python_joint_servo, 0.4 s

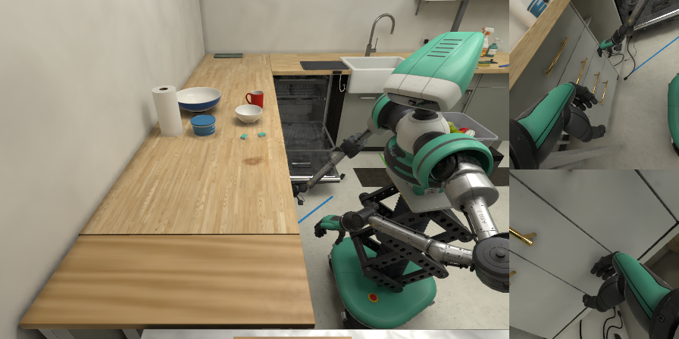R joints 31 28 -53 54 -81 -23 135, 596 -243 513, 50 2 -87, 87 1 50, 47, tips 15 16 124, 21 78 126, 4 79 126, -12 78 122, -27 80 110. L joints 29 81 -48 135 57 -39 8, 370 179 749, 0 0 -100, -66 75 0, 46, tips 15 -16 124, 21 -77 125, 4 -77 125, -13 -78 121, -27 -80 109. Torso joints 183. Base. Camera 634 891 1557, 3 -82 -57, -100 -3 -1
right.servo_j([0.542, 0.493, -0.933, 0.949, -1.421, -0.407, 2.359])
right.gripper.move(0.047)
right.move_thumb(0.015, 0.016, 0.124)
right.move_index(0.021, 0.078, 0.126)
right.move_middle(0.004, 0.079, 0.126)
right.move_ring(-0.012, 0.078, 0.122)
right.move_little(-0.027, 0.080, 0.110)
left.servo_j([0.503, 1.420, -0.833, 2.364, 0.994, -0.676, 0.135])
left.gripper.move(0.046)
left.move_thumb(0.015, -0.016, 0.124)
left.move_index(0.021, -0.077, 0.125)
left.move_middle(0.004, -0.077, 0.125)
left.move_ring(-0.013, -0.078, 0.121)
left.move_little(-0.027, -0.080, 0.109)
torso.move(0.183)
base.move(0.000, 0.000, 0.000)

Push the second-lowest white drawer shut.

right.servo_j([0.554, 0.484, -0.935, 0.931, -1.428, -0.401, 2.368])
right.move_middle(0.004, 0.078, 0.126)
left.move_middle(0.004, -0.078, 0.125)
left.move_ring(-0.012, -0.078, 0.121)
